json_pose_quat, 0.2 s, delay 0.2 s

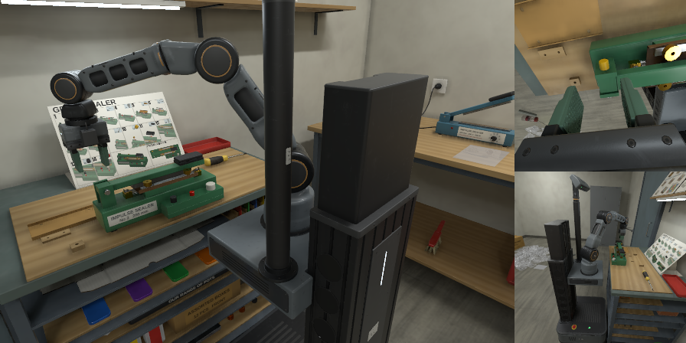R 384 385 184, 0 0 -100, -4 -100 0, 50. Base. Camera -452 576 467, 68 -62 -39, -68 -74 -2
{"arm": {"position": [0.384, 0.385, 0.184], "rotation": [0.001, -1.000, 0.019, 0.000], "gripper": 0.050}, "base": [0.000, 0.000, 0.000]}

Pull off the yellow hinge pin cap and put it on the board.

{"arm": {"position": [0.387, 0.383, 0.183], "rotation": [0.003, -1.000, 0.019, 0.000], "gripper": 0.060}}
